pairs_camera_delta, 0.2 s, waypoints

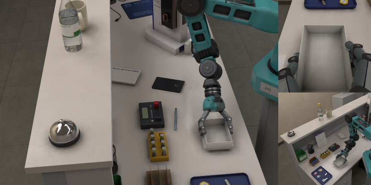R 276 138 1568, 5 97 -22, -100 3 -6, 87, tips 0 -52 122, 19 45 123, 0 49 123, -19 48 123. Camera 1894, -5 -77 -63

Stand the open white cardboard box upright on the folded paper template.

position x=+0 y=+1 z=+2 rotation rx=+0.0 ry=+0.0 rz=+0.1 grip=-15 thumb thumb_x=+0 thumb_y=+7 thumb_z=+1 index index_x=+0 index_y=-2 index_z=+0 middle middle_x=+0 middle_y=-6 middle_z=+0 ring ring_x=+0 ring_y=-5 ring_z=+0
